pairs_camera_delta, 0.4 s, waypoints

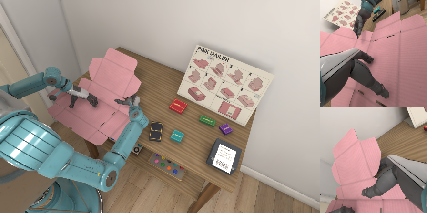R -199 -46 1032, -84 -27 48, 55 -37 75, 68, tips 15 5 125, 21 88 125, 4 88 125. L -407 -4 1035, -14 64 75, -97 6 -24, 96, tips 15 12 123, 21 -106 124, 4 -106 125. Base. Camera 841, 8 -64 -76

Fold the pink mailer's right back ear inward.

R: position x=+23 y=+38 z=+10 rotation rx=+5.4 ry=+8.3 rz=-14.8 grip=-1 thumb thumb_x=+0 thumb_y=+0 thumb_z=+0 index index_x=+0 index_y=+0 index_z=+0 middle middle_x=+0 middle_y=+0 middle_z=+0 | L: position x=-2 y=+3 z=+5 rotation rx=-0.4 ry=-1.3 rz=+0.6 thumb thumb_x=+0 thumb_y=+0 thumb_z=+0 index index_x=+0 index_y=+0 index_z=+0 middle middle_x=-3 middle_y=-1 middle_z=+1 | base forward=+0 left=+0 turn_left=+0.0
